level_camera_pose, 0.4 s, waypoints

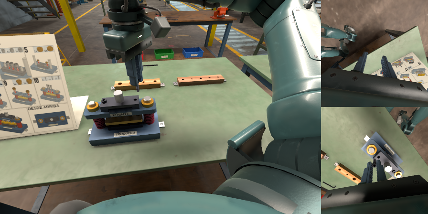R -64 192 314, 1 100 0, -43 1 -90, 12. L -496 143 31, 0 100 -1, -79 0 61, 40. Base. Head -32 43. Camera 381, 0 68 73, 100 0 0
R484548329501600500457501410012 L376536258500600499421500561040 B500500500 E500500

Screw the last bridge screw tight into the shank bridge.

R482551326501600500467500406000
